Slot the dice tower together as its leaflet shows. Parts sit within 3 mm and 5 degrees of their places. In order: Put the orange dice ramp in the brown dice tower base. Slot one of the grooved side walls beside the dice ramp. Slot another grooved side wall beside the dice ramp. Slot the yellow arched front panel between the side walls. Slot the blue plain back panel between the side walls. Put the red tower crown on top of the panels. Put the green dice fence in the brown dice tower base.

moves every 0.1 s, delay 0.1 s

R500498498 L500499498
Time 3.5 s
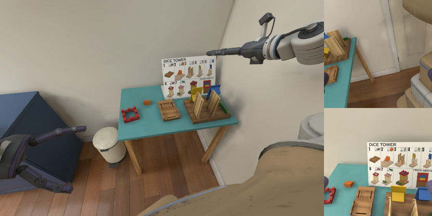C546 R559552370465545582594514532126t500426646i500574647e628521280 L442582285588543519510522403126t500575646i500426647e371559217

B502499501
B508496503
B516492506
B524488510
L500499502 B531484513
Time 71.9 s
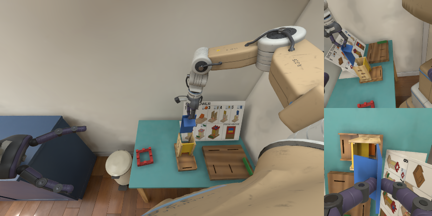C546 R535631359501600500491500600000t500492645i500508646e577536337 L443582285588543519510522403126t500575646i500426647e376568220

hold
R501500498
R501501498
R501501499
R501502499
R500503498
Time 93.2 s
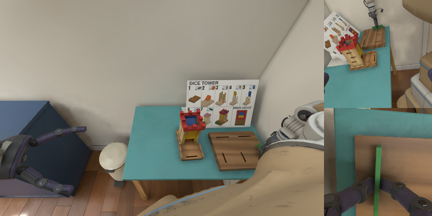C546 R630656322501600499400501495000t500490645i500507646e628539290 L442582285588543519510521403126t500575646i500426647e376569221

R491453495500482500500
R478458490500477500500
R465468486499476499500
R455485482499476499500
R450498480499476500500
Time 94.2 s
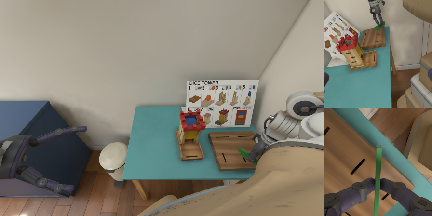C546 R592641308504600500432503427000t500490645i500507646e626536296 L442582285588543519510522403126t500575646i500426647e376569221

R446510500499477500500
R447509507499477499500
R448509513499477499500e450531553
R448509516499477499500
R449508517499477499500
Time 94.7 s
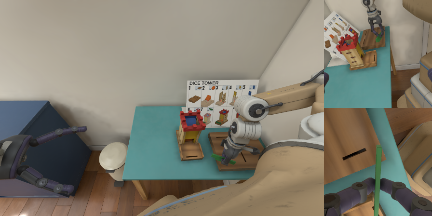C546 R564647311505600500469501405000t500490645i500507646e603553323 L443582285588543519510521403126t500575646i500426647e376569221

R452508516499478499500e444512531
R457507515500480499500e446502526
R464505512500483500500e456501517
R473504508500487500500e469504509
R484508504500493500500e482506504
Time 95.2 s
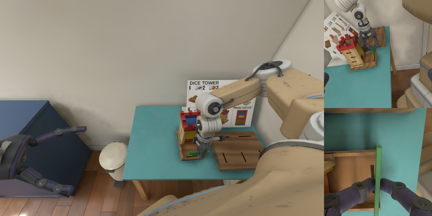C546 R543651319507600500503500400000t500490645i500507646e582556334 L443582284588543519510521403126t500575646i500426647e377569221

R496511501e492507500
R501510500
R501506499
hold
R500500499
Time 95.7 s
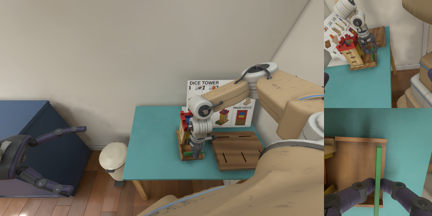C546 R539656320507600500509500400000t500490645i500507646e577559334 L443582284588543519510522403126t500575646i500426647e376569221

hold
hold
R501500499
R501501499
R501502499
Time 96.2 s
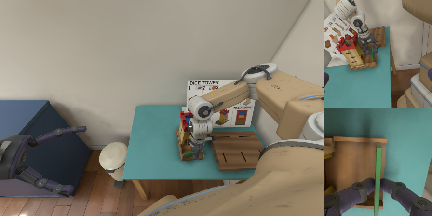C546 R539657320507600501509500400000t500490645i500507646e577559334 L443582284588543519510522403126t500575646i500426647e377569221

R501502498
R501503498
R500503499
hold
R500500499
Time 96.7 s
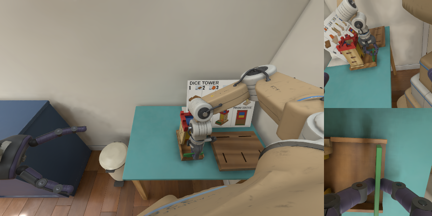C546 R539659320507600501509500400000t500490645i500507646e577560334 L443582284588543519510522403126t500575646i500426647e377569221

R499500498
R498500498
R498500499
R500501499
R500501499
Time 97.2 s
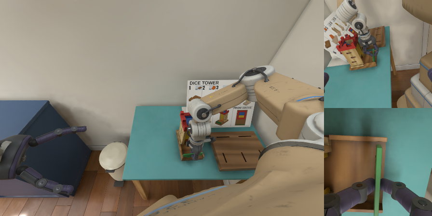C546 R538659320507600501509500400000t500490645i500507646e576561334 L443582284588543519510522403126t500575646i500426647e377569221

hold
hold
R500500499500500502500
R501502500500500504500
R501503500500500504500
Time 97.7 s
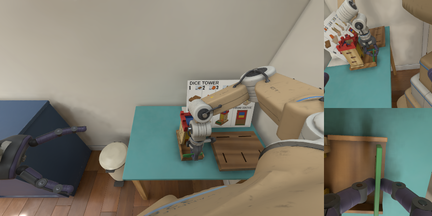C546 R539660320505600500509500400000t500490645i500507646e579561333 L443582284588543519510522403126t500575646i500426647e377569221

R501503499500500504500
R501504499500500505500
R502504500500500504500
R501503500
R500501499500500501500
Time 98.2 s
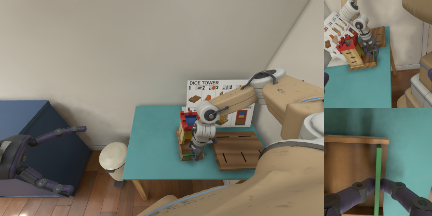C546 R539663321498600500509500400000t500491645i500507646e584562331 L443582285588543519510522403126t500575646i500426647e376569221

hold
hold
R500500499t500509496i500483492
R500499499t500503499i500494498
Rt500499500i500501500
R500497499t500497500i500503500
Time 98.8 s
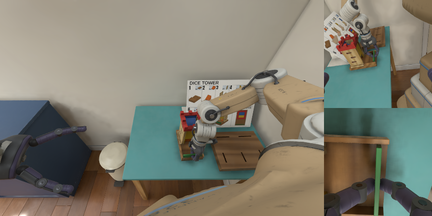C546 R539662321498600500509500400002t500490645i500508646e584562331 L443582285588543519510522403126t500575646i500426647e376569221

R500486499t500495500i500505500
R498472497t500482500i500519499
R492465488t500481501i500521500
R484465479t500487501i500517500
R477472471e461488515
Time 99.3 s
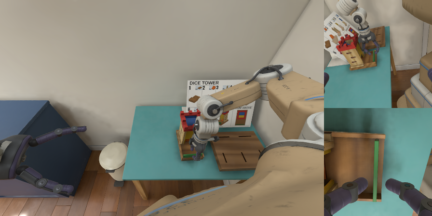C546 R537653319497600500509500400031t500474646i500522646e584558332 L443582284588543519510522403126t500575646i500426647e376569221

R473478466t500499500e444484517
R474484466e439485513
R476487468e440488506
R480489473e447487501
R485492479e462491499
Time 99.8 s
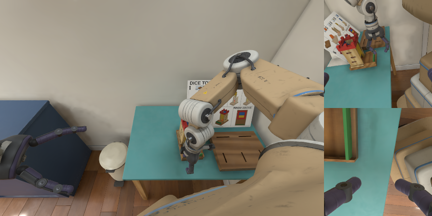C546 R524642301498600501509501400044t500470646i500530646e552550338 L443582284589543519510522403126t500575646i500426647e377569221

R492495487e481497499
Re494498500
hold
hold
hold
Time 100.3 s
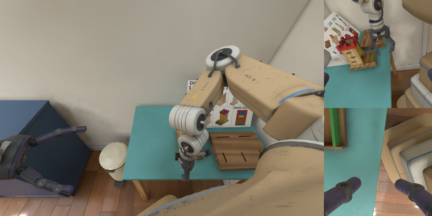C546 R521640297498600500509500400044t500469646i500530646e546548338 L443582284589543519510522403126t500575646i500426647e377569221

hold
hold
hold
hold
hold
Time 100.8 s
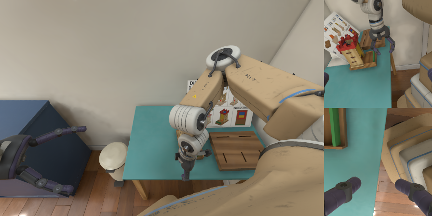C546 R520640297498600500509500400044t500469646i500530646e546548338 L443582284589543519510522403126t500575646i500426647e377569221

hold
hold
hold
hold
hold
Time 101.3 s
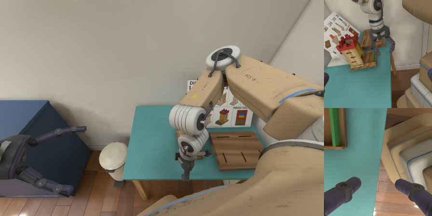C546 R520640297498600500509500400044t500469646i500530646e546548338 L443582284588543519510522403126t500575646i500426647e377569221

done
